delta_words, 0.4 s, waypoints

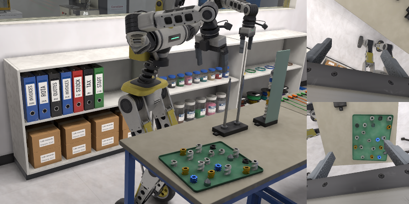R 238 348 1321, 18 97 17, 68 0 -73, 110. L 522 409 1929, 0 100 0, -56 0 -83, 110. Base. Camera 741, 2 36 93, 100 -4 0

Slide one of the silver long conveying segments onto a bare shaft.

R left 48 down 2 near 84 tipaway 9 cw 20 tipright 14 L right 0 B500500500
